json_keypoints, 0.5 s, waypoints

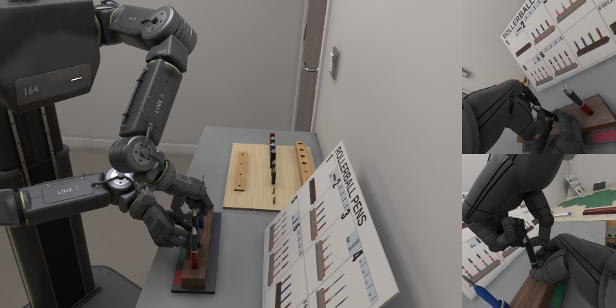R 543 13 73, 57 62 -53, 73 -68 -1, 8, tips 12 28 105, 19 48 105, 5 49 105, -8 36 47, -18 35 43. L 543 13 116, 2 9 -100, -59 -80 -9, 1, tips 15 -29 90, 15 -49 92, 5 -36 55, -8 -33 50, -18 -33 45. Base. Camera 977 -480 616, -51 73 -46, 81 58 2
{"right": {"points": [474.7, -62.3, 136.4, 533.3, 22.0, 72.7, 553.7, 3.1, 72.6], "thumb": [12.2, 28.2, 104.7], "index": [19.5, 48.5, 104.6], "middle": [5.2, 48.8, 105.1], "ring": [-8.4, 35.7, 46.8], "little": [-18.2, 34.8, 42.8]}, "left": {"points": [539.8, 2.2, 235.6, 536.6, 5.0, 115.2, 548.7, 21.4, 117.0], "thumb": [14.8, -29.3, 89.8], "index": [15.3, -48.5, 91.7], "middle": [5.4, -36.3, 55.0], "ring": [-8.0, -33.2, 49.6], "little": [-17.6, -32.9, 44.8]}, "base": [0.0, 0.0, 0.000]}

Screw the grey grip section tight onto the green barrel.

{"right": {"points": [474.3, -62.8, 136.5, 535.8, 18.8, 72.8, 550.5, 5.3, 72.7], "thumb": [13.0, 46.1, 98.4], "index": [18.2, 40.8, 101.7], "middle": [4.7, 40.4, 101.2], "ring": [-8.5, 35.8, 46.5], "little": [-17.9, 34.8, 42.8]}, "left": {"points": [540.7, 2.3, 234.9, 533.9, 8.7, 114.9, 551.6, 18.0, 116.0], "thumb": [16.9, -45.1, 80.4], "index": [19.3, -31.6, 80.2], "middle": [5.4, -37.4, 52.9], "ring": [-8.1, -33.3, 48.5], "little": [-17.8, -33.9, 42.9]}, "base": [0.1, 0.0, 0.000]}
